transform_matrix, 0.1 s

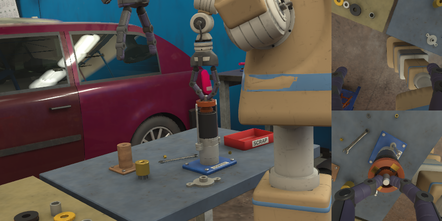R 312 -211 244, 0 0 -100, -100 -3 0, 6, tips 0 -13 145, 0 10 146. L 300 239 426, 0 0 -100, 0 -100 0, 126, tips 0 75 146, 0 -74 147. Base. Camera -158 1050 470, 43 -88 -19, -90 -43 -7
right matrix: 0.027 -1.000 0.003 0.312 -1.000 -0.026 0.004 -0.211 -0.003 -0.003 -1.000 0.244; gripper: 0.006; thumb: 0.000 -0.013 0.145; index: 0.000 0.010 0.146
left matrix: 1.000 0.000 -0.001 0.300 0.000 -1.000 0.001 0.239 -0.001 -0.001 -1.000 0.426; gripper: 0.126; thumb: 0.000 0.075 0.146; index: 0.000 -0.074 0.147
base: 0.000 0.000 0.000

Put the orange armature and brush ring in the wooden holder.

right matrix: 0.027 -1.000 0.002 0.312 -1.000 -0.027 0.002 -0.211 -0.002 -0.002 -1.000 0.247; gripper: 0.000; thumb: 0.000 0.010 0.133; index: 0.000 -0.024 0.124
left matrix: 1.000 0.000 -0.001 0.300 0.000 -1.000 0.000 0.239 -0.001 0.000 -1.000 0.426
